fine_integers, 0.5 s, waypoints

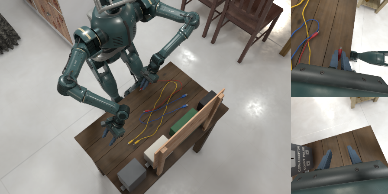R 490 -461 929, -3 -59 -81, -100 6 0, 50. L 352 -74 872, 0 -59 -81, -100 1 -1, 10. Base. Camera 984 -654 2246, -36 34 -87, 69 73 0
49022,-46104,92856,18046,-19099,5882,4965,35156,-7399,87182,18539,-18699,6150,1022,0,0,0

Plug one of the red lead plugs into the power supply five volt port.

49016,-46090,92892,18047,-19100,5881,4965,43978,73,87314,24082,-13012,7988,20,5,-4,-1
